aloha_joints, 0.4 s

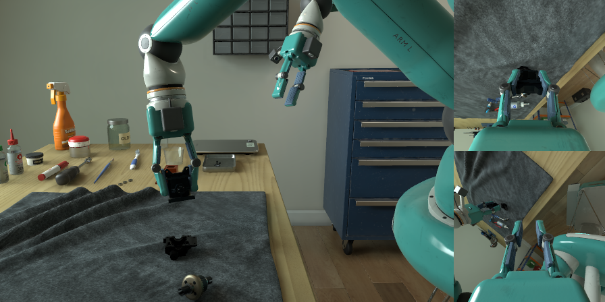R joints -34 39 86 17 53 38, 449 154 223, -8 54 -83, -23 -82 -52, 26. L joints 26 29 87 -28 69 -42, 430 460 98, -21 5 -98, -49 -87 7, 39. Torso joints 451. Camera -98 855 313, 70 -67 -23, -69 -72 -1
[0.446, 0.502, 1.516, -0.483, 1.198, -0.737, 0.40, -0.601, 0.674, 1.493, 0.291, 0.930, 0.657, 0.27, 0.451]

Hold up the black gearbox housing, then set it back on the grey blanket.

[0.284, 0.648, 1.363, -0.461, 1.395, -0.391, 0.00, -0.536, 0.749, 1.625, 0.766, 0.705, 0.290, 0.27, 0.451]
